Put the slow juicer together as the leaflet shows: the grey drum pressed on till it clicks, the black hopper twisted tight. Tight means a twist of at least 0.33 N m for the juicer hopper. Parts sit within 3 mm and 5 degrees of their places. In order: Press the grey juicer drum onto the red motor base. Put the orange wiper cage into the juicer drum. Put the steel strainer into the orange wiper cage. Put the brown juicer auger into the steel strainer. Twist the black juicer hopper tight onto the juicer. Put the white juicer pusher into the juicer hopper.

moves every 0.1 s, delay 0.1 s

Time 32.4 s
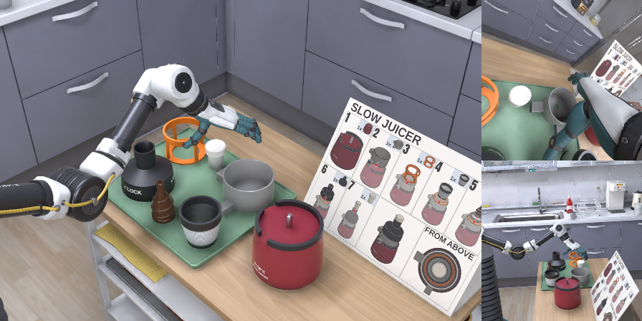C539 R489734550500600499597501524096t515463606i521630607m504630608r487631604l469625583e416716489

R529527488501508500500
R519521492500507500500
R507510497500505499500
R501502498
R498498499
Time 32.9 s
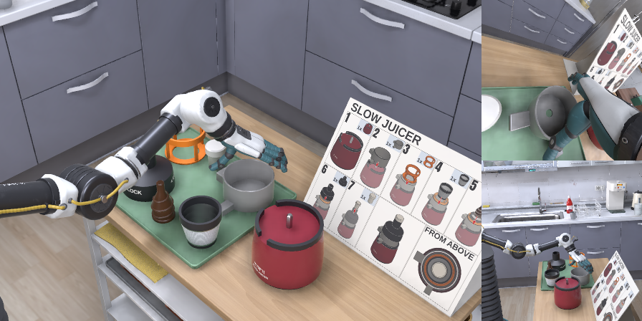C539 R502747545499600500599501510096t515463606i521630607m504630608r487631604l469625583e421713487

hold
hold
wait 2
R498496500
R497495500
hold
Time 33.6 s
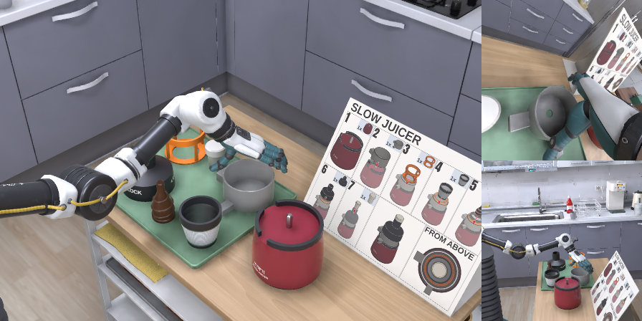C539 R502747545500600500599500510096t515463606i521630607m504630608r487631604l469625583e420713487

hold
hold
R499504499
R499510499
R499513499
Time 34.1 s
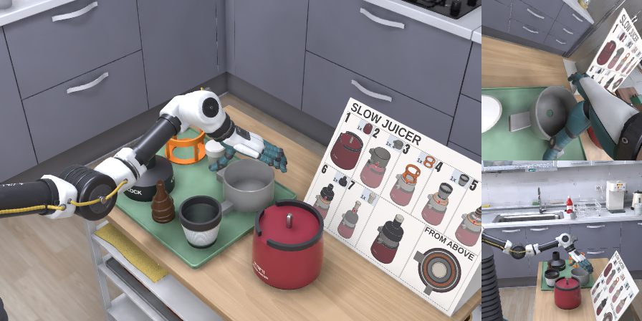C539 R502747545500600500599500510096t515463606i521630607m504630608r487631604l469625583e420713487

R499510499
hold
hold
hold
hold
Rt500504504i500493505m500494505r500494505l502495506
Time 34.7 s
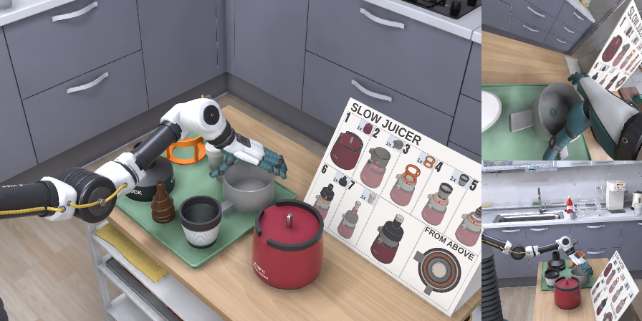C539 R502752545500600500599500510096t515463606i521630607m504630608r487631604l469625583e420715486

Rt500512510i500487510m500488510r500488510l503490511
Ri500488510m500488510l502489511
Rt500510507i500489508m500488509r500489509l501489510
R499498500t501502503i500488508m500487508r500488508l500489509
Rt500494495i500498501m500495502r500493505l500493505
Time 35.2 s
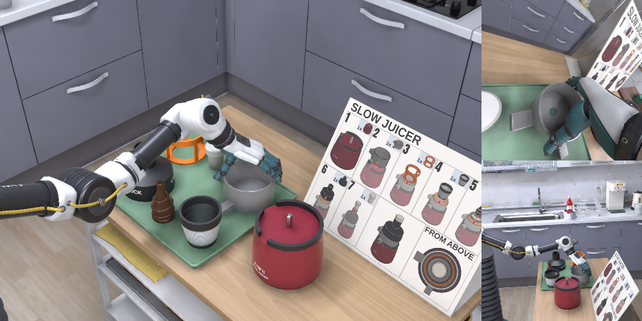C539 R502752545500600500599500510096t515474616i521617618m504617620r487617616l472612597e420715486

Rt500501499i500497501m500500498l500499501
Rt500507502i500496500
R497500499t500503500i500498499m500502498
Rt500501500i500492502m500494503r500496502l500497502
Rt500502501i500491504r500494502l500495503
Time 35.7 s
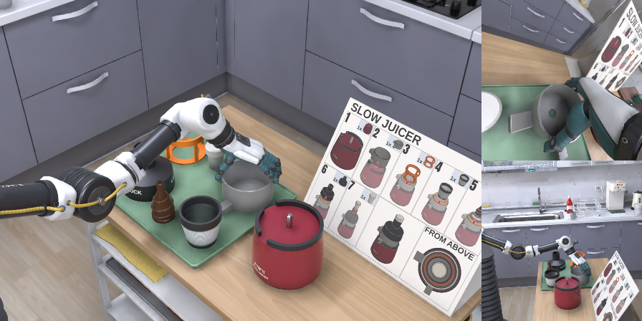C539 R502751545500600500599500510096t515477616i521614619m504615620r487611620l472609599e420714487

Rt499504502i500490505
R498498499t499507503r500498501
Ri500490503
Rt497505502i500487504m500495501r501497501
Rt496505502r501495501
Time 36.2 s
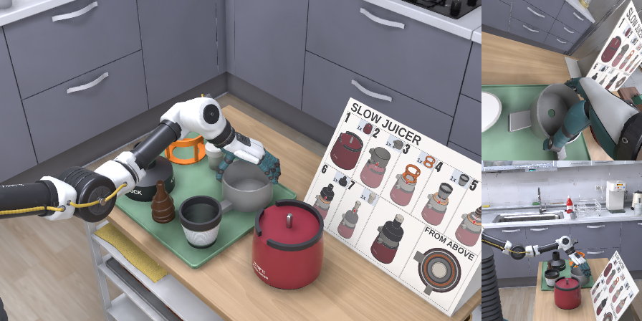C539 R502751545500600500599500510096t517478617i521613620m504613622r487609621l472604602e420714487

Rt496506502i500486505m500494502
Rt497508503
R498492499t497510503
R498479498t498511503i499486504m500494501
R500462496i499485505
R502447491t498512504i499484505m501493501
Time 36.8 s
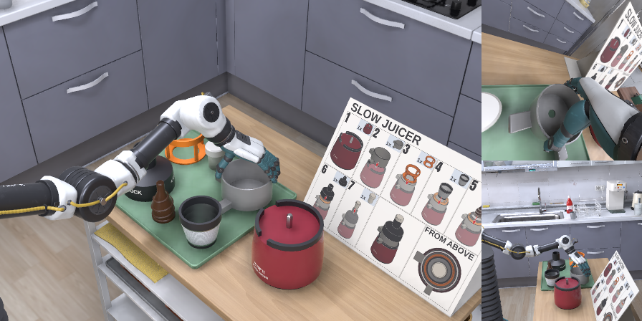C539 R502750545500600500599501510096t515477617i522612621m504612623r487608621l472604602e420714487

R505442483
R507445476500501500500
R511452468500502500500
R514458460500503500500t496512503i499482505r501495501
R516466454500504500500
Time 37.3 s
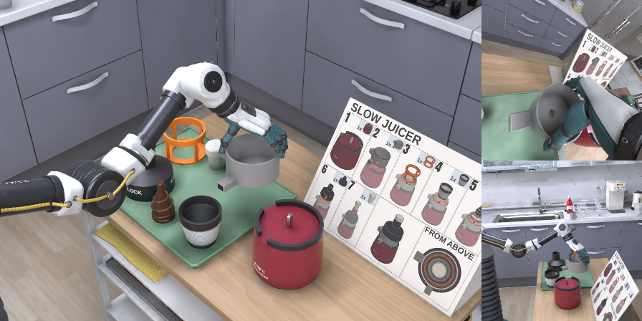C539 R506723535500600500600500509096t516478618i521612621m504613622r487609621l472604602e427708484

R516473450500504500500
R517479448499504501500
R518482446499504500500t496511502i499483505
R519486446500504500500
R518490447500504500500
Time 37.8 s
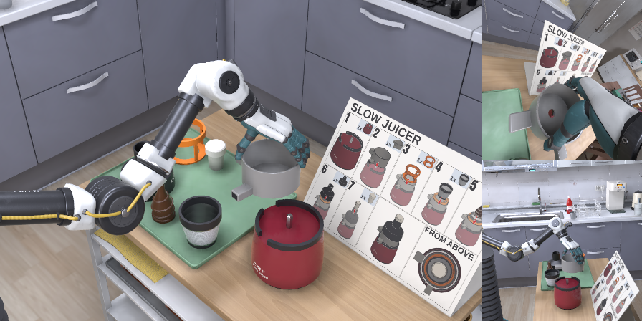C539 R516711510500600500600500502096t515478618i522612621m504613622r488609621l472604602e438707469

R515496455500504500500t497510503i499482505
R510505468500503500500
R505509482
R501506493
R499501498
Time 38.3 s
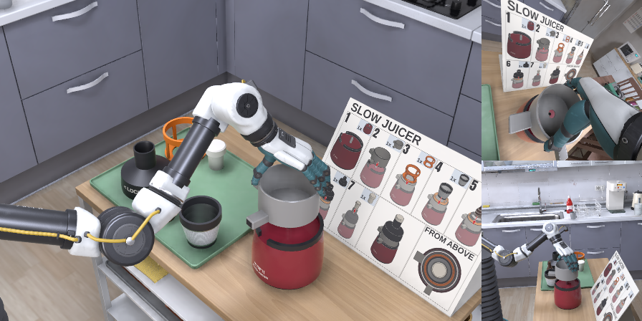C539 R523711491500600500600500496096t515477617i522611621m504612622r488608621l472604602e445707450

R498498500
hold
hold
hold
R499503498502500500500t498510503i498482505m500494501r501494502
R500508498503500500500
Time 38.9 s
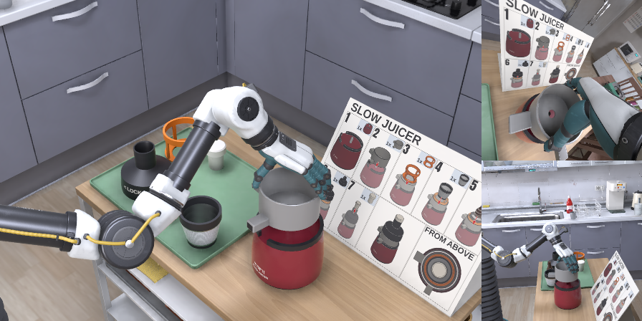C539 R524712490500600500600500496096t515477617i522611621m504612622r488608621l472604602e445707449

R500512498
R499512498
R498508499
hold
R498497500501500500500t498510503r501493502
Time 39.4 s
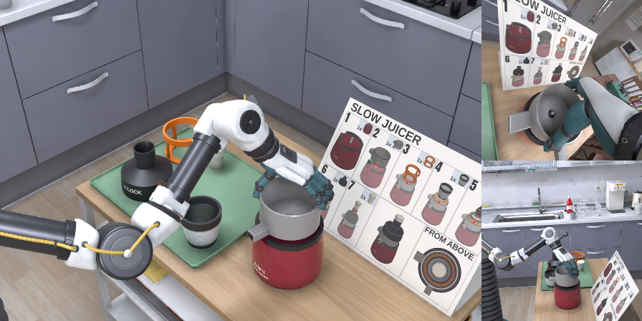C539 R524719489500600502600500496096t515477617i521611621m504612622r488608621l472604602e444709444

hold
hold
R499499500
R499501500499500500500
R499502500i499481505m500495501
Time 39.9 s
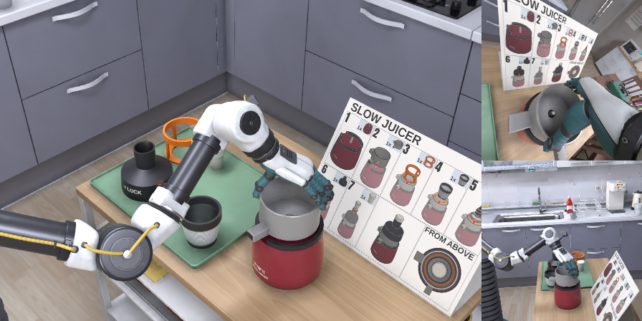C539 R524719490500600503600500496096t516477617i521611621m504612622r488607621l472604602e444709444

R498502500
R498503499
R498503499
R498505499
R499507499
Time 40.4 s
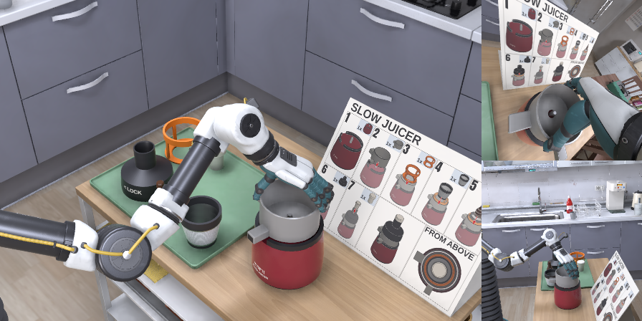C539 R524721490500600502600500496096t516477617i521611621m504612622r488607621l472604602e444710444

R499502500
hold
hold
hold
R498498499
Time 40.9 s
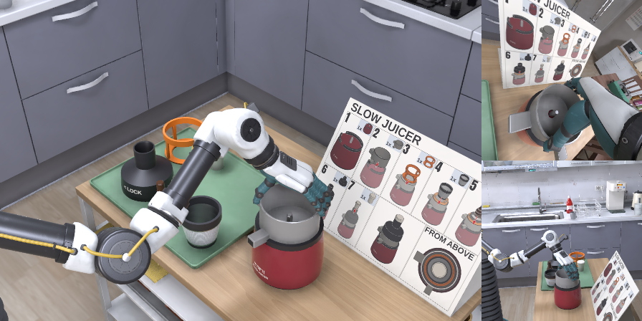C539 R524723490500600502600500496096t516477617i521611621m504612622r488607621l472604602e444711443

R498501499
R498503500
R498506500
R499509500
R499511500
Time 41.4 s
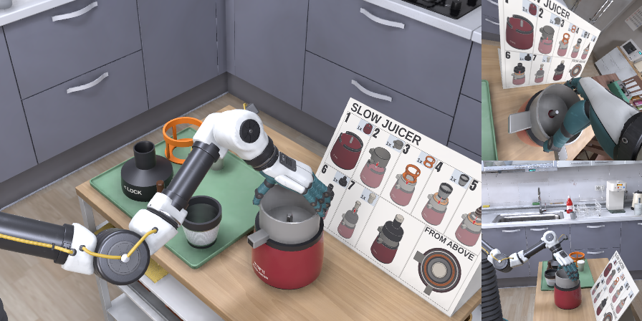C539 R524724490500600502600500496096t516477617i521611621m504612622r488607621l472604602e444711443

R498513500
R499514500
R499515500t500517505i500488504m500493502r500497501
R498515501
R499516501
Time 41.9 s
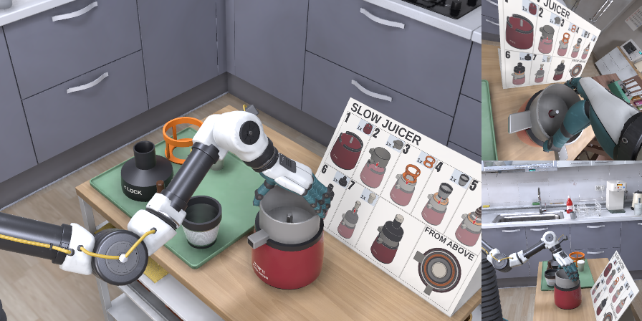C539 R524724490501600503600500496096t516477617i522612621m504612622r488608621l472604602e443711442

hold
hold
R500517501499500500500
hold
hold
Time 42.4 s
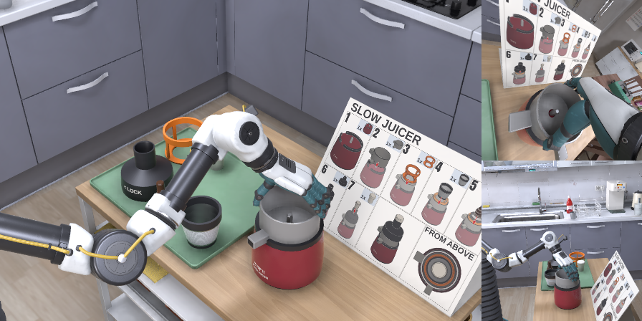C539 R524724489500600503600500497096t517478618i522613620m504613622r487609621l472604602e444711442

R499509502
R499502502
R499502502
R499502501
hold
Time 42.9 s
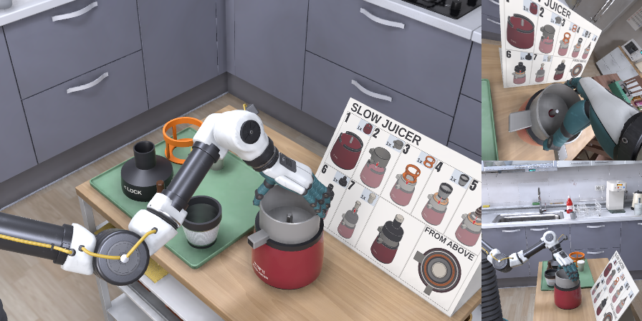C539 R524724490499600503600501497096t517478618i521613620m504613622r487609621l472604602e444711442

R499502501
hold
R499500501
R498496501
R498495501
hold
R498495500
hold
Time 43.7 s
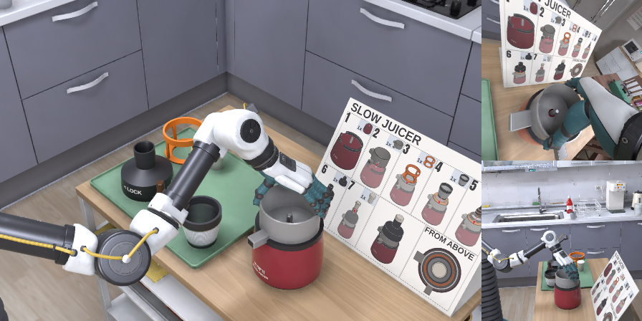C539 R524724490499600502600501497096t516479619i521613620m504613622r487609621l472604602e444711442

hold
Rt502507503i500493503m500495501r500497501
R499494500t501500500i500499500m500499500r500499500
R499490500t500498499i500502499m500502499r500502499l500502499
R498486500t501497497i500504497m500504497r500505497l500505497
R498482500t500493494i500510492m500509492r501516489l500512491
R498482501t498492494i500508493m500509492r501513490
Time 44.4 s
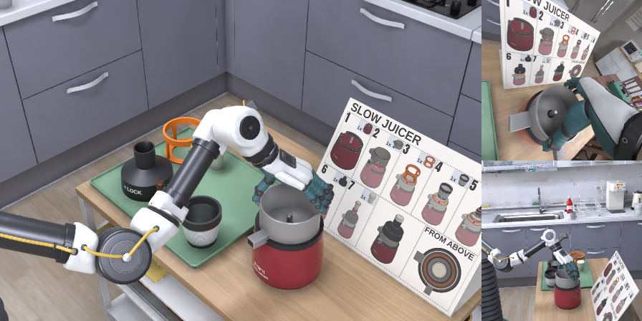C539 R524721490500600502600500497096t517477617i521616619m504615621r487612620l471606601e444710443

R494484508500496500500t498496496i500505496m500506495r501508493
R487488516500492500500t499499499r500502498l499506495
R479495529500490500500
R473501540500489499500l500503497
R469506545500487499500
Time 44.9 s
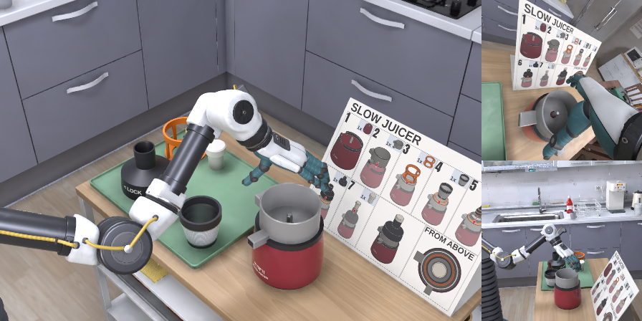C539 R519715496500600502600500506096t515470612i521623613m504624614r487624610l471618591e443710449

R469508545500486499500
R470508544500486500500
R470509544500486500500
R469509544500485500500
R469509545500485499500
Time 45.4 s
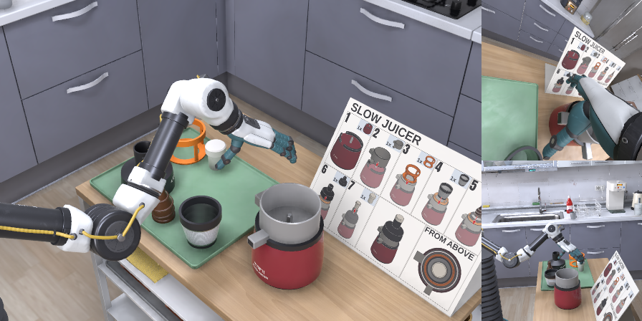C539 R504720520500600502596499529096t516470612i521623613m504624614r487625610l471620590e434717464

R470508545500486499500
R470509545500486499500
R469508544500485500500
R470508544500485500500
R470508544501486499500
